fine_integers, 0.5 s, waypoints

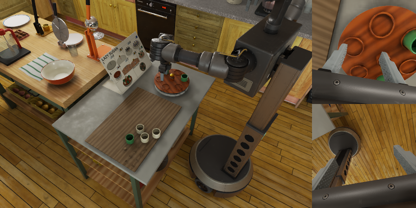R 323 -417 498, 0 0 -100, 0 -100 0, 110. L 556 177 128, 1 0 -100, 35 -94 0, 64. Base. Camera -201 1068 1138, 46 -49 -75, -73 -68 0
32315,-41656,49839,-31397,-4,32,11000,55645,17721,12832,-30892,-5652,-176,6411,0,0,0

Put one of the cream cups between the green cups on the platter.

32337,-41711,49992,-31407,-2,6,11000,43745,34104,11616,-30355,-8039,48,6411,0,1,-3
